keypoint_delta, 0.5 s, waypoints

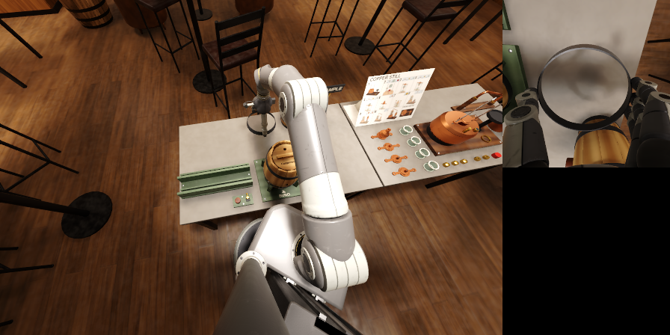R 59 780 669, 0 100 1, -18 -1 98, 152, tips 0 -97 174, 30 86 178, 0 91 178, -30 86 178. Base. Camera 918, 0 91 42, 100 0 0

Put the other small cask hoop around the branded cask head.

R519372444499497502501501493t500525509i500486504m500487505r500484504 B500500500
